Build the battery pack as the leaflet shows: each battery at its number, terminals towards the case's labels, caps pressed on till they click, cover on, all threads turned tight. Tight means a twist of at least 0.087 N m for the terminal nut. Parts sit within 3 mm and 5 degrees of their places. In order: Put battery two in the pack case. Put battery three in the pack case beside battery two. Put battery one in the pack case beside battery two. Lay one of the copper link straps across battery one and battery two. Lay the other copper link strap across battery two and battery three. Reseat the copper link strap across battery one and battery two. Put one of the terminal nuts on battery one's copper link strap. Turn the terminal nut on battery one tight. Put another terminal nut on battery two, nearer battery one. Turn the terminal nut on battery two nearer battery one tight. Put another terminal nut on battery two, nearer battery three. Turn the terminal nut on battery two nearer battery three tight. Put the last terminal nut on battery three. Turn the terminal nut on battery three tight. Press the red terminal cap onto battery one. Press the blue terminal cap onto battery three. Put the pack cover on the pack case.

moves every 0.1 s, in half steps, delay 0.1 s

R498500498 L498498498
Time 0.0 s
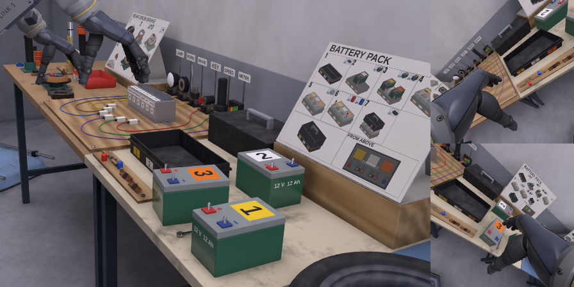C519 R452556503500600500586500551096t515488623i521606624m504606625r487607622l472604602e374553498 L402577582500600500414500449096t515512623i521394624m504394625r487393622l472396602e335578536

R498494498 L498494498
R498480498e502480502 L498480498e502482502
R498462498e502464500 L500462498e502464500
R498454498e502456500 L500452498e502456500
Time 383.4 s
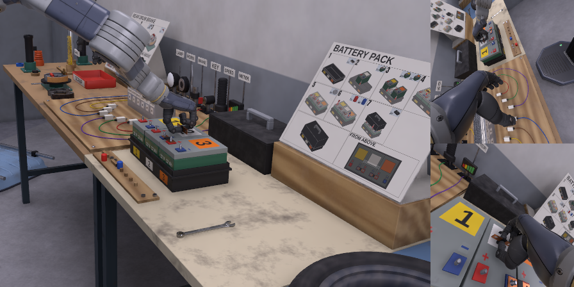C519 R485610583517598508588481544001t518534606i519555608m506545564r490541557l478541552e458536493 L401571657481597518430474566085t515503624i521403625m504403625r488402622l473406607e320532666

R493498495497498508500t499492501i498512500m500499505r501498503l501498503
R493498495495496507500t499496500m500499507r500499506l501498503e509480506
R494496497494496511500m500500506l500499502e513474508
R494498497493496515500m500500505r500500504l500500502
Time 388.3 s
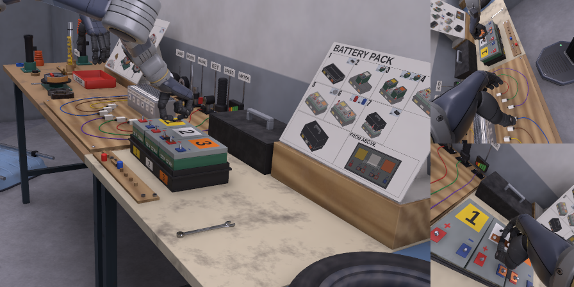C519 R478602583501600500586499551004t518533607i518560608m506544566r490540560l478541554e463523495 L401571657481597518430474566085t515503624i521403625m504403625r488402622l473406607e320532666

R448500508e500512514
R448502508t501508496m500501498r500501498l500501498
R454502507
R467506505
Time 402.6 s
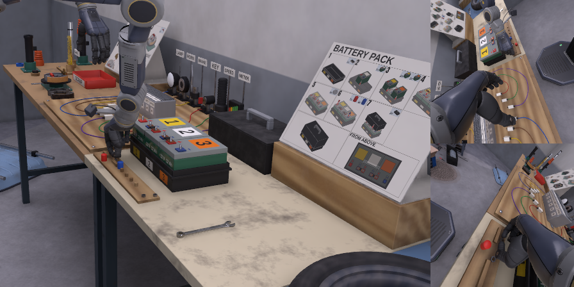C519 R434633591500600500452499588002t517535606i518559608m507543574r491540566l479539559e463518528 L401571657481597518430474566085t515503624i521403625m504403625r488402622l473406607e320532666

Rt500498500i501495500
Rt500498499i500499499
Rt500502498i500497498m500500497r500500498l500501498
R501498494t501503498i500498498r500500497l501500497
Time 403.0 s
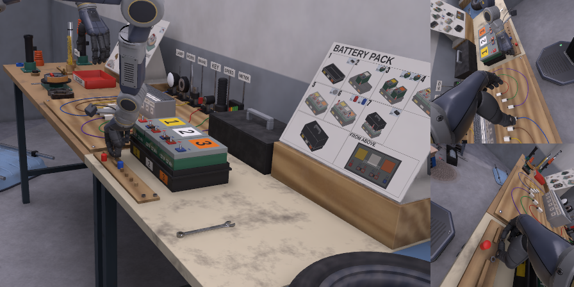C519 R435633591500600501452499588001t517534606i519556608m507544574r490540566l479539560e463518528 L401571657481597518430474566085t515503624i521403625m504403625r488402622l473406607e320532666

R501488496i501497499m500500497
R499476496i501496499m500500497r500500497l501501497
R493464493m500500497r500500497l500500498
R487450492500496500500t500503499m500500497l500500498
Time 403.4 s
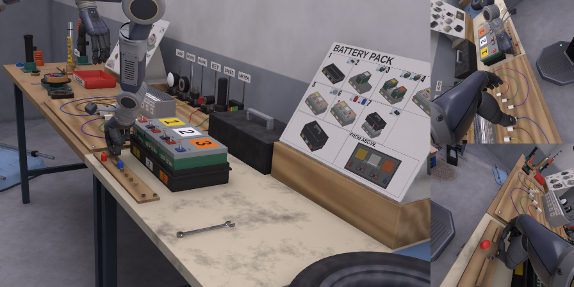C519 R435631590500600500452500588000t518535605i519556607m507544571r491540563l479539557e464516528 L401571657481597518430474566085t515503624i521403625m504403625r488402622l473406607e320532666

R485436491500488500500t500504499m500500497r500500497l500500498
R489424494500480500500m500500497l500501498e501426506 Le504500501
R494416497500470500500e496418512
R504420499500458500500t500504498i500496498m500501498r499501499l500501499e491424515
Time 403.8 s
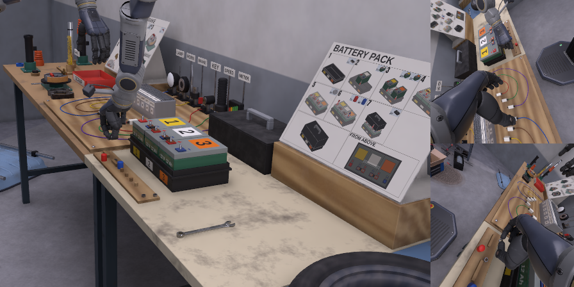C519 R432617589500600501445500583000t518535606i519556608m507544567r491540560l479540554e465503528 L401571657481597518430474566085t515503624i521403625m504403625r488402622l473406607e320532666

R512432498500446500500e490444514
R524452500500440500500e495482507
R536476500500436500500r500501499l500500499e504526501
R545492499498434500500e506550503
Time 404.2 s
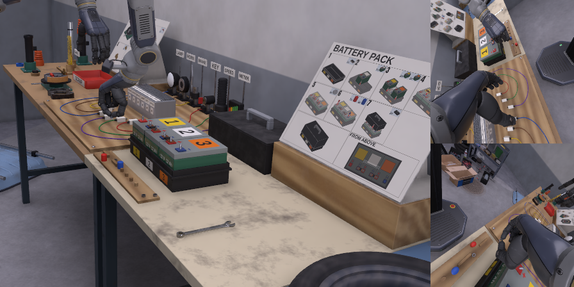C519 R435602589501600501417500556000t518535606i519556608m507545565r490541559l478541553e463491530 L401571657481597518430474566085t515503624i521403625m504403625r488402622l473406607e320533666

R547500498498434500500e502562512
R545500499498434500500e496566524 Le502502500
R545500499498434500500e488560535
R543500499498434500500e481548552
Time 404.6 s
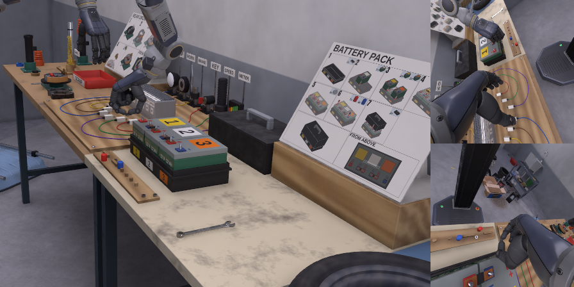C519 R446601590501600501400501509000t518535606i519556608m507545565r490541558l478541552e464503531 L401571657481597518430474566085t515503624i521403625m504403625r488402622l473406607e320532666

R542500501500434500500e476542559
R540500503500436500500e472536558
R536500500500442500500
R527506498500456500500
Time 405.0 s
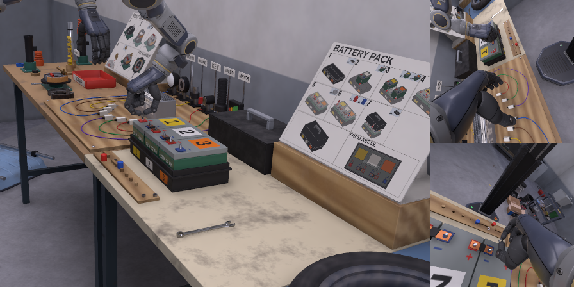C519 R456601590500600501408500461000t518535606i519556608m507545565r490541558l478541552e459511542 L401571657481597518430474566085t515503624i521403625m504403625r488402622l473406607e320533666

R514514498500474500500
R506516499500486498500
hold
hold
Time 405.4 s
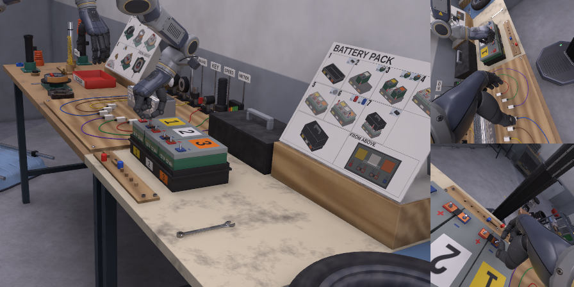C519 R460604590500600500420500441000t518535606i519556608m507545565r490541558l478541552e455515549 L401571657481597518430474566085t515503624i521403625m504403625r488402622l473406607e320533666

hold
R498500498495500495500
R496500497487500490500
R494502497487500490500
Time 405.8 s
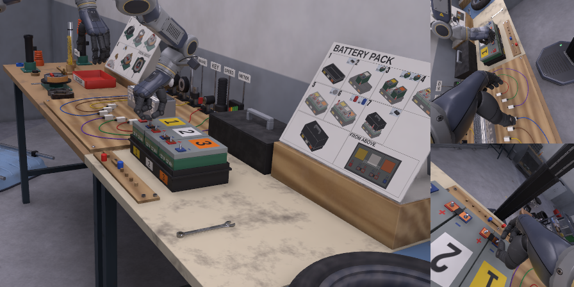C519 R460604590502600499420501440000t518535606i519556608m507545565r490541558l478541552e455515550 L401571657481597518430474566085t515503624i521403625m504403625r488402622l473406607e320533666

R496504497491500492500
R499508496
R499510496
R499512496
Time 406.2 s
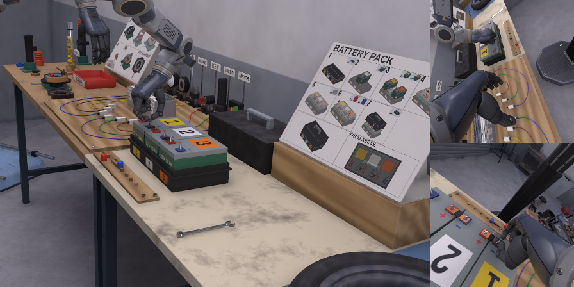C519 R460605590507599492420501440000t518535606i519556608m507545565r490541558l478541552e452516553 L401571657481597518430474566085t515503624i521403625m504403625r488402622l473406607e320533666

R498510498
R498504498
hold
hold
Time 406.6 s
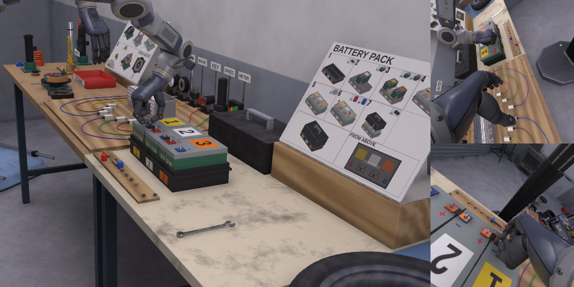C519 R460607590507599492420501440000t518535606i519555608m507545565r490541558l478541552e451518554 L401571657481597518430474566085t515503624i521403625m504403625r488402622l473406607e320533666

R501502496511542506500
R503500496520582511500
R505500497515598509500
R505500497506600503500
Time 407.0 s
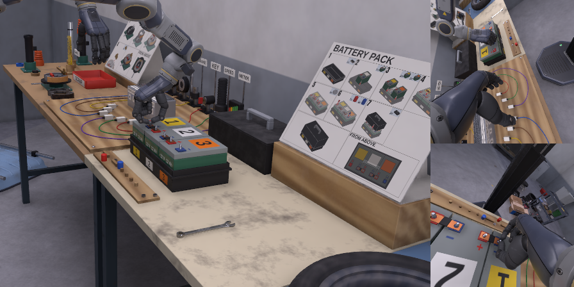C519 R460607591501600499403500475000t517535606i519555608m507545565r490541558l478541552e457518545 L401572657481597518430474566085t515503624i521403625m504403625r488402622l473406607e320533666

R503500496502600500500e534486402
R503500496502598498500
R503500496500598500500
R503500494502600500500
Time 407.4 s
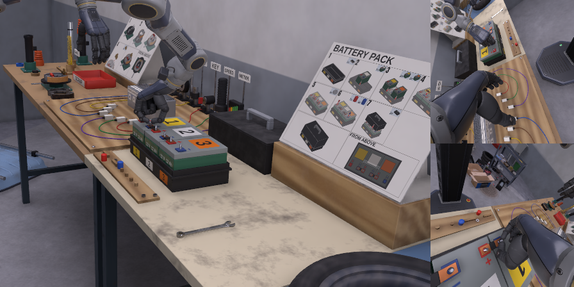C519 R461607591500600499417501555000t517535606i519556608m507545565r490541558l478541552e466514519 L401571657481597518430474566085t515503624i521403625m504403625r488402622l473406607e320532666

R503500494502600500500
R501500494502600500500
R501500494500600500500
R499500496500594500500
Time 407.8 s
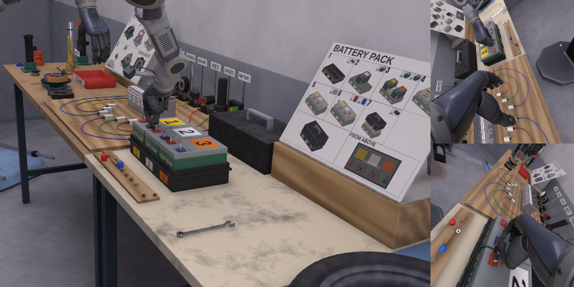C519 R462607591500600500468501595000t517535606i519556608m507545565r490541558l478541552e467507509 L401571656481597518430474566085t515503624i521403625m504403625r488402622l473406607e320532666

R499500496502572500500
R499498496502548500500e493464545
R499498496500536500500e496488526
R499500496500534500500
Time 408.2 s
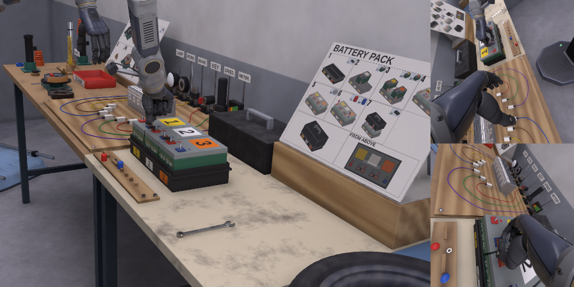C519 R462607590500600500519500598000t517535606i519555608m507545565r490541558l478541552e466493519 L401571657481597518430474566085t515503624i521403625m504403625r488402622l473406607e320532666

R499500496500534500500e497498518
R499500496500540500500e497502518
R498500498500562498500e501524508
R498500498500586498500e509566483
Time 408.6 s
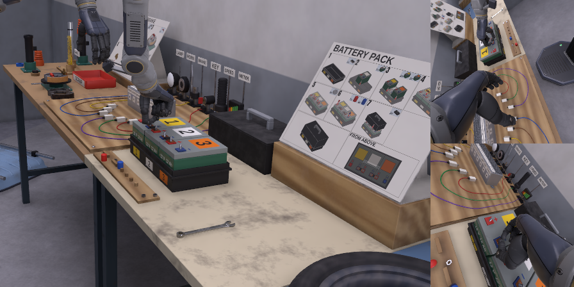C519 R462607590500600501545500589000t517535606i519555608m507545565r490541558l478541552e466493522 L401571657481597518430474566085t515503624i521403625m504403625r488402622l473406607e320533666

R499500496500596500500e507604469
R499502494498598502500e497606493
R497502495498598502500
R496500497498598500500e481564556
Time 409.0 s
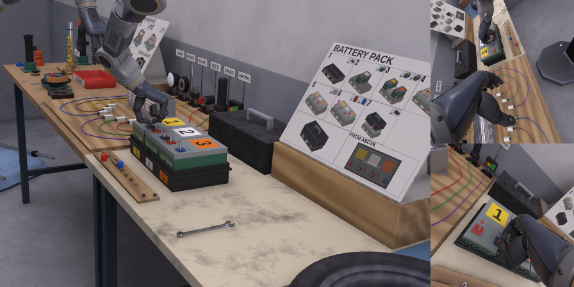C519 R462607589499600500593501538000t517535606i519555608m507545565r490541558l478541552e466511519 L401571656481597518430474566085t515503624i521403625m504403625r488402622l473406607e320533666

R496500497500598498500
R496500499500600498500e472552560
R496502497500600500500e469540564
R496502499500588500500e473526554
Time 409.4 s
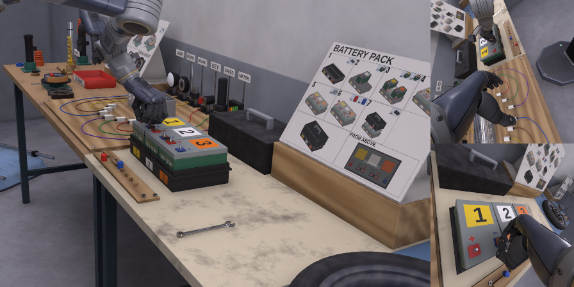C519 R461607589500600500594500465000t517535606i519555608m507545565r490541558l478541552e461524530 L401571657481597518430474566085t515503624i521403625m504403625r488402622l473406607e320533666

R498500500500552498500
R500500498500518498500
R500500498 L499498496
hold
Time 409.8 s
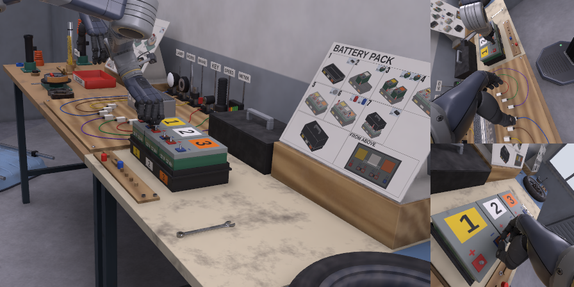C519 R460607589500600500577500437000t517535606i519555608m507545565r490541558l478541552e458528537 L401571657481597518430474566085t515503624i521403625m504403625r488402622l473406607e320533666

Rt500503499r500501500
Rt500501500i500499500r500501500
Rt500499500i500501500r500499500
Rt500497500i500503500r500499500
Rt500496500i499504500
Rt500495500i499507500m500500502r500500502l500500502
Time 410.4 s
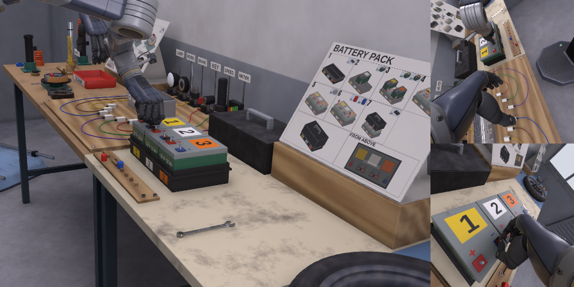C519 R461608589500600500577500437003t517533606i519557608m507545565r490541558l478541552e458528537 L401571657481597518430474566085t515503624i521403625m504403625r488402622l473406607e320533666

Rt500498500m500499505r500498503l500499504
Rm500499507r500499506l500499503
R500500498500490500500l501498503
R500498500500452500500m499500504l501499503
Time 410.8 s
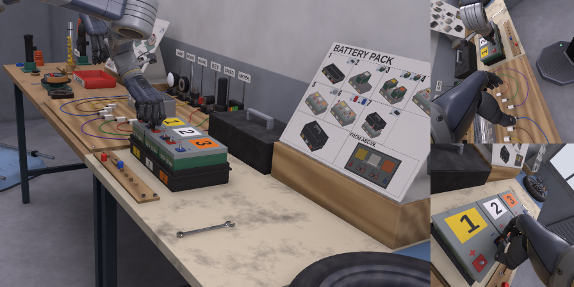C519 R461608589500600500578500437008t517530606i518563608m507544570r490539562l478540555e458528537 L401571657481597518430474566085t515503624i521403625m504403625r488402622l473406607e320533666

R502494500500414500500m499500503r500500502e527460460
R503494496500400500500r500500502
R501494496502398500500l500500502e528446442
R500496498502398502500e524440441
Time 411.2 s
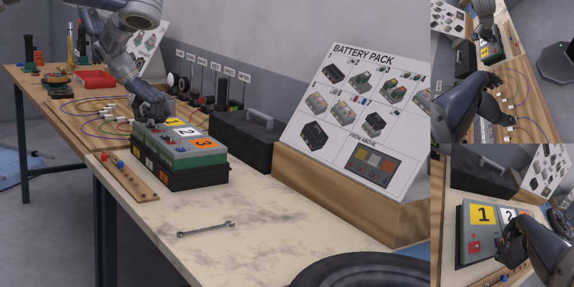C519 R461607589500600500600500495008t517531606i518563608m506543574r490540565l479539558e462521530 L401571657481597518430474566085t515503624i521403625m504403625r488402622l473406607e320532666

R500498498500396502500
R500500498500396500500e513464419
R500498500502398500500e507474422
R502498500502398500500
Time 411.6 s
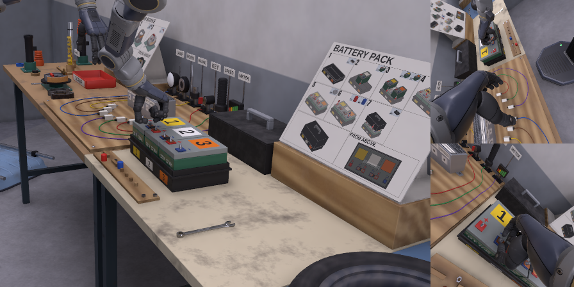C519 R461607589500600499573501568008t517531606i518563608m506543574r490540566l479539560e467510515 L401572657481597518430474566085t515503624i521403625m504403625r488402622l473406607e320533666

R502498502502396500500
R501496504502396500500
R503494509504398503500e492440563
R501496508502398502500e493482554
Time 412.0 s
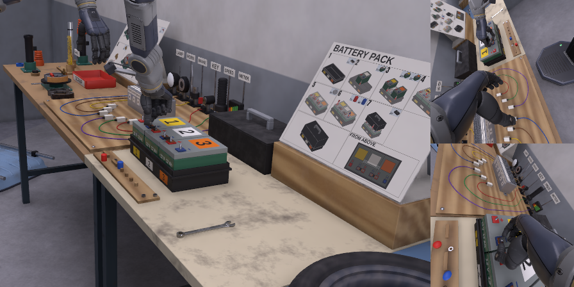C519 R461607590501600500503500600008t517531606i518563608m506543574r490540566l479539560e467496514 L401571656481597518430474566085t515503624i521403625m504403625r488402622l473406607e320533666

R498500500500396502500e499524532
R498498498500396502500e501552516
R498498498500398500500e501574518 Le502500500
R498500500500398500500e493582533
